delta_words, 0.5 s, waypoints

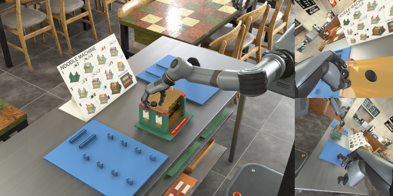R 535 829 2004, 1 100 1, -82 1 -57, 31, tips 17 23 123, 26 70 125, 6 70 125, -15 70 121. L 29 1003 1342, -1 100 -1, 100 1 3, 36, tips 17 -20 124, 26 -73 125, 6 -73 124, -15 -73 121. Base. Camera 1172, 0 59 81, 100 0 0

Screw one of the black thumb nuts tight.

R away 1 tipaway 0t500500500i500500500m500500500r500500500 L left 1 tipaway 1 ccw 63 tipleft 1 open 1t500500500i500500500m500500500r500500500 B500500500
